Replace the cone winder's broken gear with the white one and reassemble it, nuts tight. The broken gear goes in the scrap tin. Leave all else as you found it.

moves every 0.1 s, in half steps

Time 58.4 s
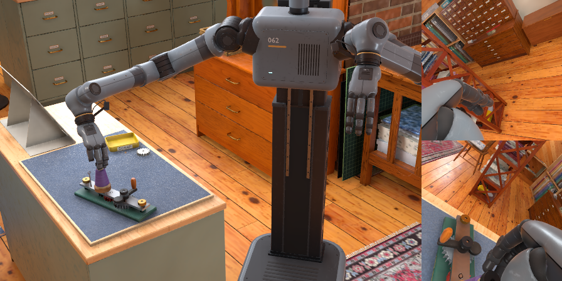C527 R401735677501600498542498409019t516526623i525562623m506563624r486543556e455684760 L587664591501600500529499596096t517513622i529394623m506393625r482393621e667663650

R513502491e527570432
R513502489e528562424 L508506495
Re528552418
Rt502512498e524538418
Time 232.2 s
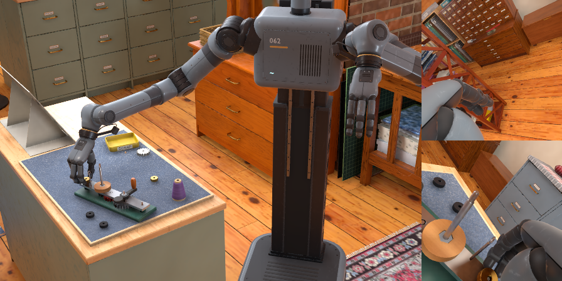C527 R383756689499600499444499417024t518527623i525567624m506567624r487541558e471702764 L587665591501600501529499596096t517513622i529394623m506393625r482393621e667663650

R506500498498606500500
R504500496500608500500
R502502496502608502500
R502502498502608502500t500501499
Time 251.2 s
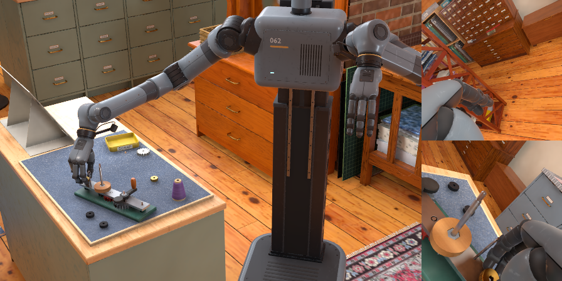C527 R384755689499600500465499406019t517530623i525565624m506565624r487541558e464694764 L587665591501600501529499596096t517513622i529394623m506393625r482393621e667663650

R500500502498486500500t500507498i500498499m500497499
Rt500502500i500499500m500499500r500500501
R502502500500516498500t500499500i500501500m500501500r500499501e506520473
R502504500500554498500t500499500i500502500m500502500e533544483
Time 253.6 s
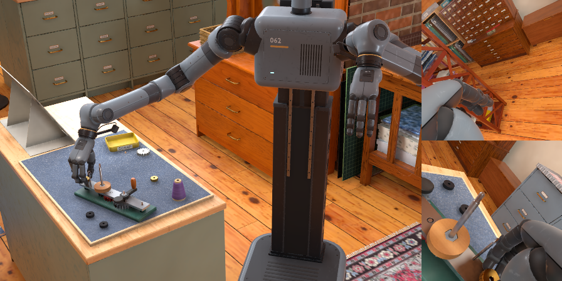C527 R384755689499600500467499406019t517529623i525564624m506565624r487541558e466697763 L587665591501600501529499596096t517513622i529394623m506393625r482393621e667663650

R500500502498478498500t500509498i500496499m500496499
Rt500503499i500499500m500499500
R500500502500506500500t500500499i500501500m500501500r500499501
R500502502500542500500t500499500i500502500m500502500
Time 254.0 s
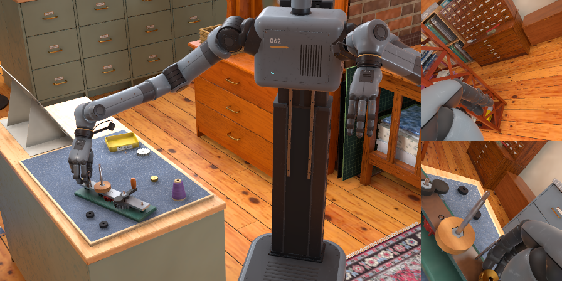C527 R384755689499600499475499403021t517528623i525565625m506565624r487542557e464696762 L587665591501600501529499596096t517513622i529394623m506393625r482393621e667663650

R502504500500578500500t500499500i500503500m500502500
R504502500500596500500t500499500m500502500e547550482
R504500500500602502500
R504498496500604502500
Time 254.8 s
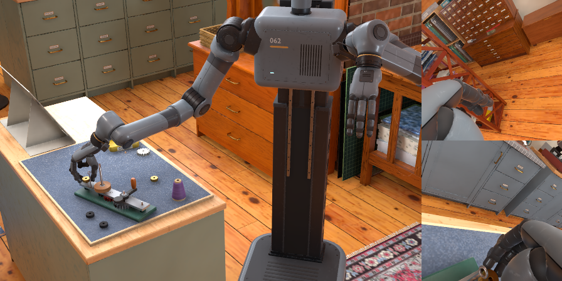C527 R384756689500600498401500517024t517527623i525567625m506567624r487540565e482714744 L587665591501600501529499596096t517513622i529394623m506393625r482393621e667663650

R502500500502530500500t501513497i500495499m500495499r500500497
Rm500495498r500500497
R502500504t501511497i500495499m500494498r500500497
R502500504500468500500r500500497
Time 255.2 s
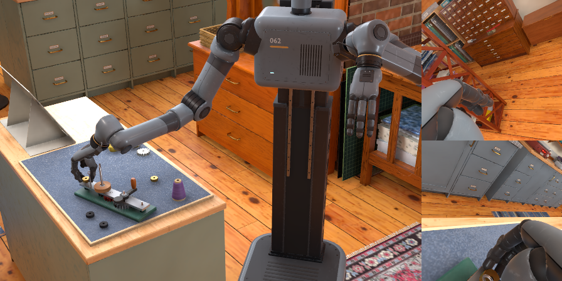C527 R384756689500600498404500529019t517529623i525565624m506566624r487540562e482714740 L587665591501600501529499596096t517513622i529394623m506393625r482393621e667663651

R502502504500424500500t501511497
R502500504500400500500r500500497e476480574
R502500504498392500500t501512497
R502502504498390500500
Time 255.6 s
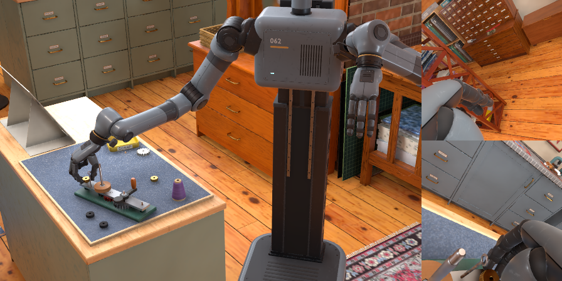C527 R384755689499600499407499463019t517529623i525564624m506565624r487540559e479710757 L588665591501600501529499596096t517513622i529394623m506393625r482393621e667664650

R500502504498390500500r500501499
R500502504498396498500
R500502504498400498500e428440474
R500500504498422498500r500501499
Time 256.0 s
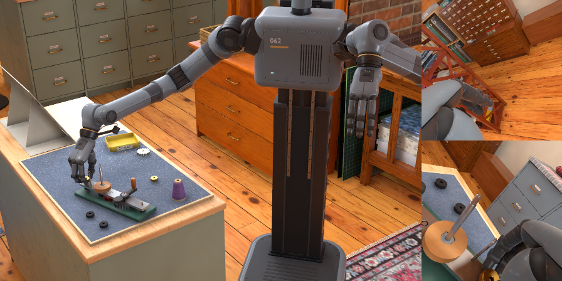C527 R384755689499600500461499408019t517529623i525564624m506565624r487541558e466696765 L587665591501600501529499596096t517513622i529394623m506393625r482393621e667663650

R500500502498462500500
R500500500498490500500t500506498i500498499m500498499
Rt499500500i500499500m500501500r500499501
R502502500500524498500t500499500i500501500m500501500r500499501e510522477
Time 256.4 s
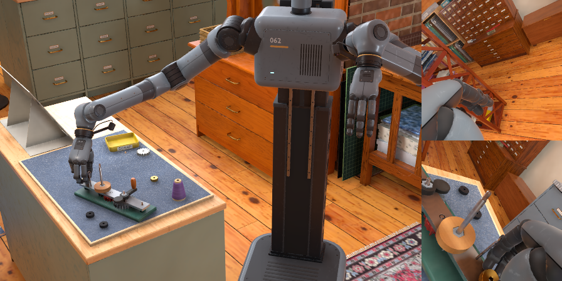C527 R384755689499600499477499403020t518528623i525565624m506565624r487542557e464694763 L587665591501600501529499596096t517513622i529394623m506393625r482393621e667663651

R502502500500566498500t500499500i500502500m500502500e537546487
R504502500500594500500t500499500i500502500m500502500
R504500498500604502500m500501500e555562460
R504500498500608502500
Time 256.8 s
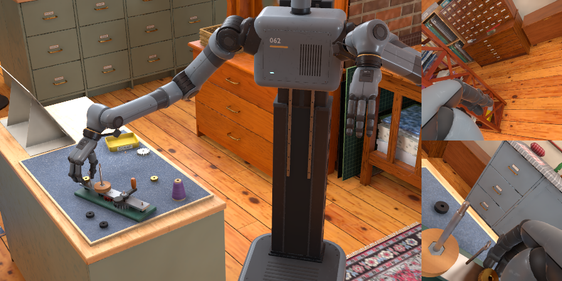C527 R384755689500600499425500434024t518527623i525567624m506567624r487541558e475705762 L587665591501600501529499596096t517513622i529394623m506393625r482393621e667663650

R502500496500610502500
R502502498500610502500i500501500r500500501
R502502498500608502500
R504500498502588502500
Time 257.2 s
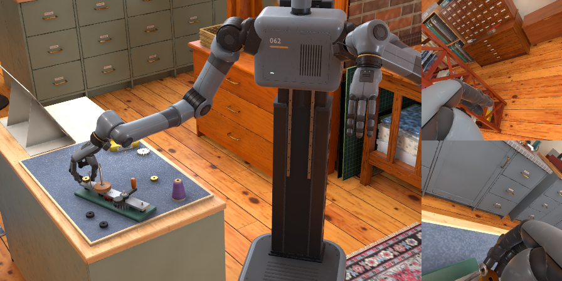C527 R383756689500600498400500510025t518526624i525568624m506567624r487541558e483714744 L587665591501600501529499596096t517513622i529394623m506393625r482393621e667663650

R504500500502546500500
R504502502502514500500r500500501
hold
hold
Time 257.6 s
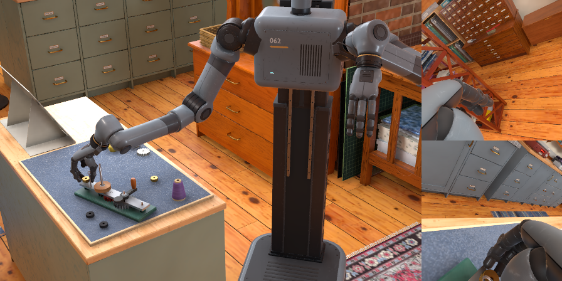C527 R384756689499600499405500530025t518526623i525568624m506567624r487541559e483714738 L587665591501600501529499596096t517513622i529394623m506393625r482393621e667663650

Rt499504500i500496500m500497501r500499508
Rt499503499i500499500m500500501r500499507
Rt500507498i500497499m500498499r500500504
Rt501508498m500497498r500500497
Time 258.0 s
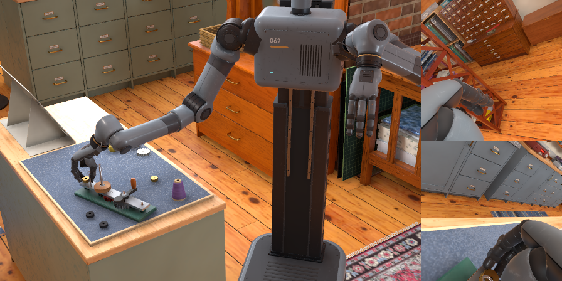C527 R384756689499600499405500530022t517528623i525566624m506567625r487540566e483714738 L587665591501600501529499596096t517513622i529394623m506393625r482393621e667663650

R502502504500478500500r500500497
R502502506500436500500i500498500r500500497e488494547
R502502506498404500500i500497500r500500497
R501502508498394500500t500508498m500496499
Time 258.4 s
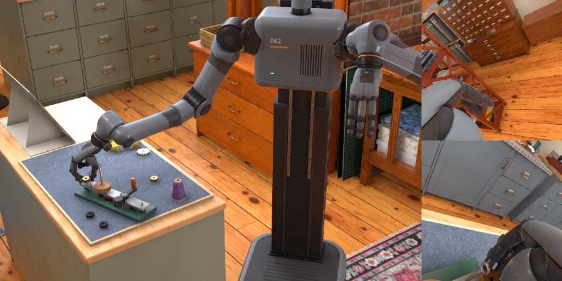C527 R384756689499600499401499489020t518530623i525566624m506566624r487540562e483714749 L588665591501600501529499596096t517513622i529394623m506393625r482393621e667663650

R500502506498392500500t500509498i500496499m500495499r500500497
R500502506500392498500t499510498i500495499r500501497
R500502506500392498500t499511498
R500504506498394498500
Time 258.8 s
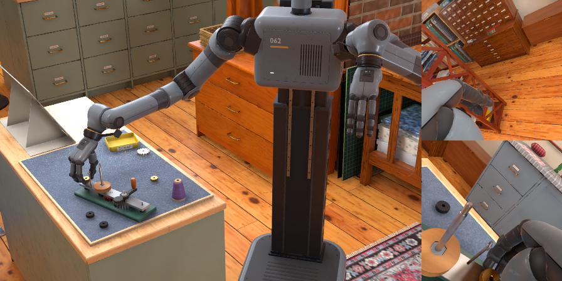C527 R384755689499600500440500420019t518530623i525565624m506566624r487541558e472702764 L587665591501600501529499596096t517513622i529394623m506393625r482393621e667663650

R498502504496412498500t500511497r500501499
R498500502496452500500
R500502502498486500500t500507498i500497499m500497499
Rt500501500i500499500m500499500r500499500
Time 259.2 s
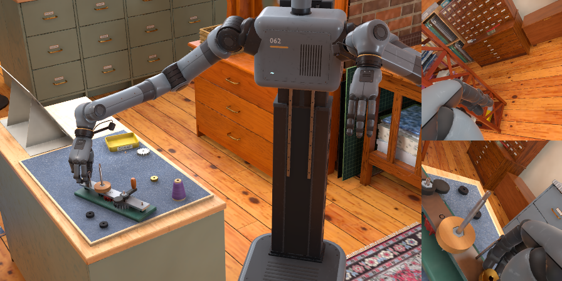C527 R384755689499600499477498403019t518530623i525565624m506566624r487542557e464695763 L587665591501600501529499596096t517513622i529394623m506393625r482393621e667663650

R500502502500516500500t500499500i500501500m500501500
R500504502502554500500t500499500i500502500m500502500e522524496
R502504502500586498500t499499500i500502500m500503500
R504500500498598500500t499499500i500501500
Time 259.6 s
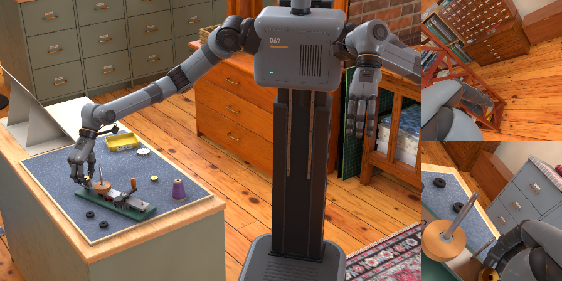C527 R384755689500600499444500417023t518528624i525568624m506567624r487541557e470700765 L587665591501600501529499596096t517513622i529394623m506393625r482393621e667663650

R504500498500602502500t500499500i500501500m500501500e550562444
R504500496500606502500m500499500
R502502498500608502500t500502500i500498500m500498500r500499509
R502502498502608502500i500496500m500496500
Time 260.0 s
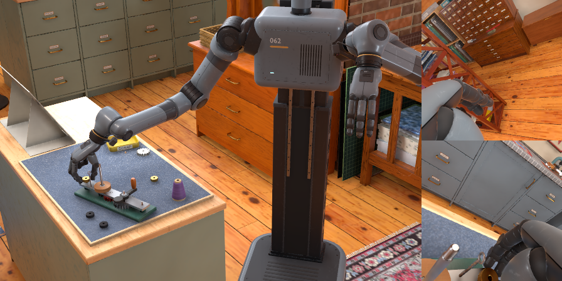C527 R384756689500600498402500482025t517527624i525568625m506568624r487540559e481712753 L587665591501600501529499596096t517513622i529394623m506393625r482393621e667663650

R502502500502600502500t500503499i500499500m500499500r500500508
R502500500502562502500t501508498i500498499m500498499r500501501
R502500500502522500500t501513497i500496499m500497499r500500497
Rt501512497m500496498r500500497
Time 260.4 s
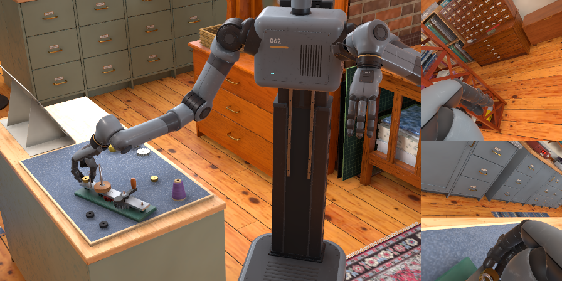C527 R384756689499600498404500530020t517529623i525566624m506566624r487540565e482714740 L587665590501600501529499596096t517513622i529394623m506393625r482393621e667663650

R502500504500494500500t501512497i500495499m500495498r500500497
R500500504500456500500t501512497m500494498r500500497
R500500504500414500500e483486564
R502500504500394500500m500495499r500500497
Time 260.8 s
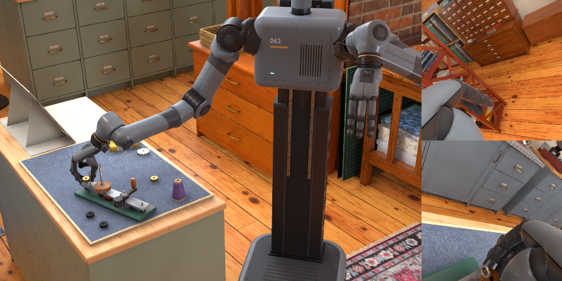C527 R384756689500600499400500507019t517530623i525565624m506565624r487540561e482713749 L587665590501600501529499596096t517513622i529394623m506393625r482393621e667663650

R502500504498390500500r500500497
R500500504498392500500
R500502504498392498500
R500502504498396498500r500501499
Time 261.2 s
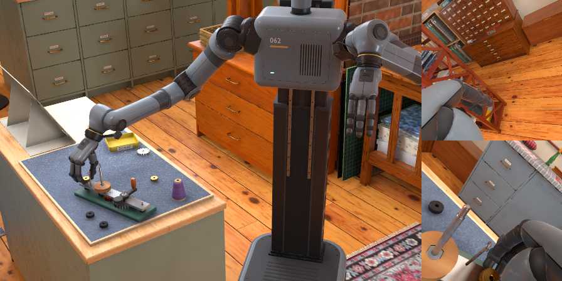C527 R384755689499600500434499425019t517530623i525565624m506565624r487540558e472702765 L587665591501600501529499596096t517513622i529394623m506393625r482393621e667663650

R500500504498402498500
R500500502498434500500
R500500502498472500500t501510497m500496498r500501499
Rt500504499i500498500m500499500
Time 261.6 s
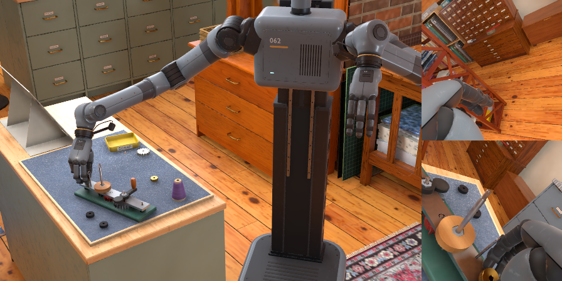C527 R384755689499600499477499403019t518530623i525565624m506565624r487541557e463694763 L587665591501600501529499596096t517513622i529394623m506393625r482393621e667663650

R502500500498502498500t499500500i500501500m500501500r500499500
R504502500500536498500t499499500i500501500m500501500r500499501e522534480
R504502500500576500500t500499500i500502500m500502500e549558486
R504500500500600500500t500499500i500502500m500503500
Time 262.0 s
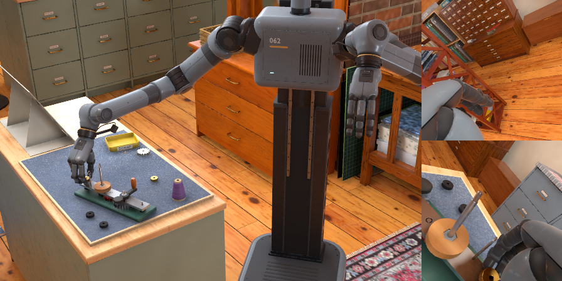C527 R384755689500600499459499409022t517528624i525567624m506566624r487541558e470700764 L587665591501600501529499596096t517513622i529394623m506393625r482393621e667663650

R504498498500606502500i500502500m500502500
R504500498500608502500m500501500
R502500498500610502500t500501500i500500501r500499506
R502502498500610502500t500503500i500496500m500496500r500499509
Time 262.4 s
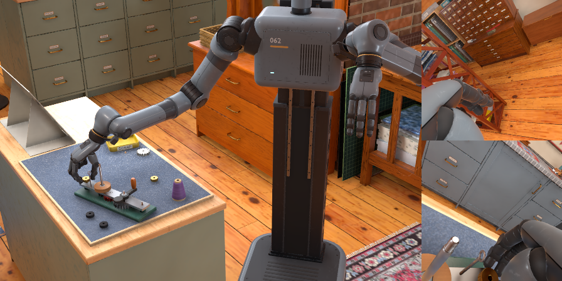C527 R384755689500600498403500476025t517527624i526569625m506568624r487540559e481712754 L587665591501600501529499596096t517513622i529394623m506393625r482393621e667663650

R502502498502608502500i500495500r500500508
R502500498502574502500t500504499i500499499m500499500r500501504
R502500498502530502500t501509498i500499499m500500499r500501499
Rt501513496i500497498m500497498r500500497
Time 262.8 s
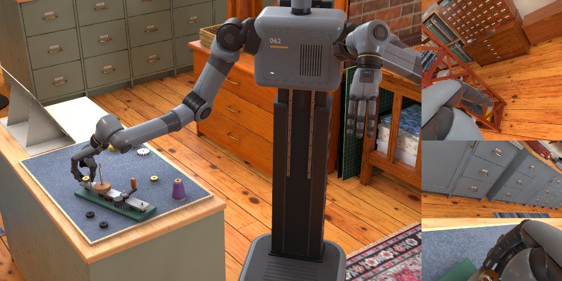C527 R384756689499600498404500529021t516528624i525566624m506566624r487541566e483714739 L587665590501600501529499596096t517513622i529394623m506393625r482393621e667663651

R502500504t502512497i500496499m500496498
R502500504500468500500t502512497i500495499m500494498r500500497
R500500502500424500500r500500497
R502500504500400500500t501511497m500495499
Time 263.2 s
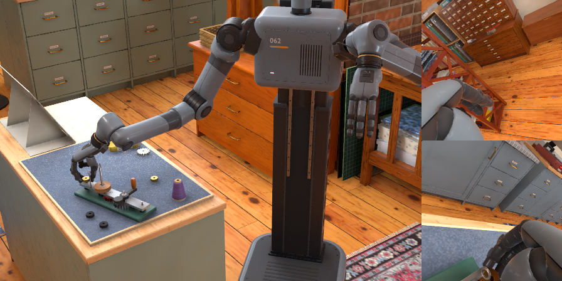C527 R384756689500600499400500503019t517530623i525565624m506565623r487541562e483714746 L587665590501600501529499596096t517513622i529394623m506393625r482393621e667663650

R502500504498392500500r500500497
R500502504498390500500
R500502504498390500500
R500502504500392498500r500501497
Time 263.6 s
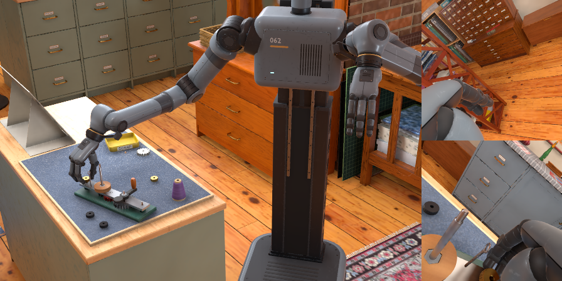C527 R384755689499600500430499429019t517530623i525565624m506565624r487541560e475705763 L587665591501600501529499596096t517513622i529394623m506393625r482393621e667663650

R500502504500396498500
R500500502498424498500
R500500502496464498500t500511497r500501499
Rt500506499i500498500m500498500
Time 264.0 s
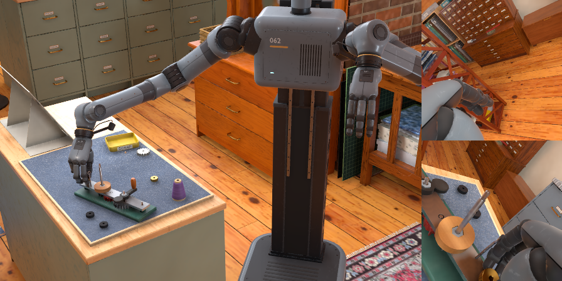C527 R384755689499600499476499403019t518530623i525565624m506565624r487542557e464695762 L587665591501600501529499596096t517513622i529394623m506393625r482393621e667663650

R502500500t499500500i500501500m500501500r500500501
R502502500500526500500t500499500m500501500
R502502500502566500500t500499500i500502500m500502500e530532502
R504502500500592500500t500499500i500502500m500502500
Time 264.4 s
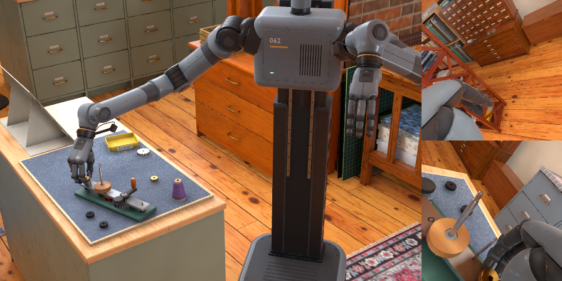C527 R384755689500600500455500411022t517527624i525567624m506566624r487542558e468698764 L587665591501600501529499596096t517513622i529394623m506393625r482393621e667663650

R506500498498600502500
R504500498500602502500
R502500498500606502500i500499500
R502500500500608502500t500499500r500499501
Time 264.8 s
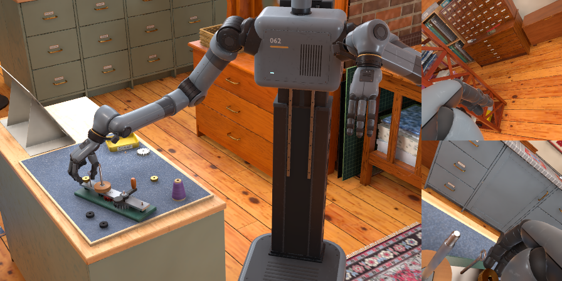C527 R384755689500600498405499468025t517527624i525568624m506568624r487542558e479710757 L587665591501600501529499596096t517513622i529394623m506393625r482393621e667663650

R502502500502608500500
R504502500502592500500
R504500500502550502500
Rr500500502
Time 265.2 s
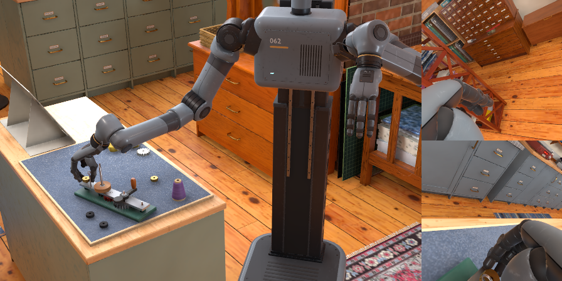C527 R384755689499600498404500529025t517526624i525567624m506568624r487541559e482714740 L587665590501600501529499596096t517513622i529394623m506393625r482393621e667663650

hold
Rr500500501
Ri500501500r500500502
Rt500502500i500500501m500499501r500500506
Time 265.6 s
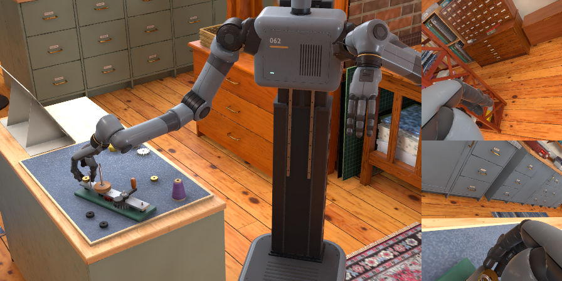C527 R384755689499600498405500530025t517526624i525567624m506568624r487541561e482714740 L587665591501600501529499596096t517513622i529394623m506393625r482393621e667663650

Ri500501500m500501500
Rt500506499i500499500m500499500
Rt500503500i500497500m500496500r500500502
Rt500504499i500498500m500498500
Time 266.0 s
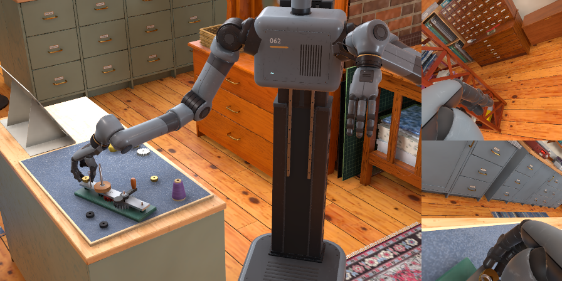C527 R384755689499600499404500530022t517529624i525567624m506567624r487541566e482714740 L587665591501600501529499596096t517513622i529394623m506393625r482393621e667663650

Rt501508498i500496499m500496499r500500498
R502502502500498500500t501513496i500495498m500495497r500500497
R502502504500468500500
R502502506500430498500t501512497i500494499m500494498r500500497
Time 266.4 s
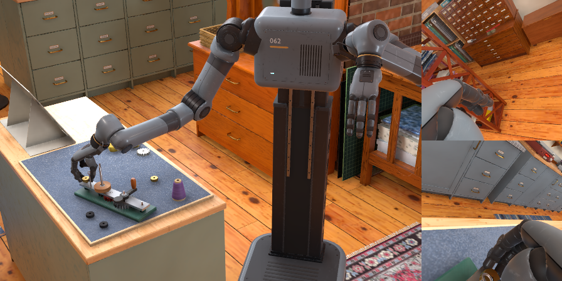C527 R384756689499600499403500526019t517530623i525565624m506566624r487541564e482714743 L587665591501600501529499596096t517513622i529394623m506393625r482393621e667663650

R502502506500410498500r500500497
R500502506498406500500e469470563
R500502504498434500500r500500497
R500502504498474500500t499510497i500496499m500496499
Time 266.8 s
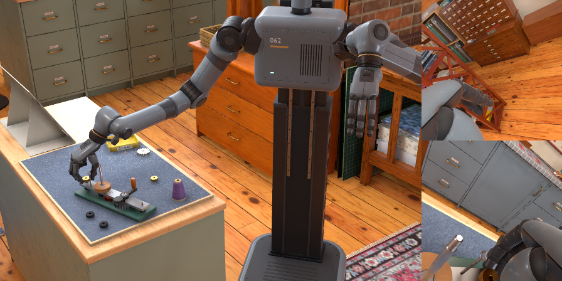C527 R384755689499600499408499461019t519530623i525565625m506565624r487541561e479710758 L587665591501600501529499596096t517513622i529394623m506393625r482393621e667663650

Rt499504499i500498500m500499500r500500499
R502502502500502500500t499500500i500500499m500501500r500500502
R502502502500534500500t499499500i500501500m500502500
R500502502500572500500t500498500i500502500m500503500
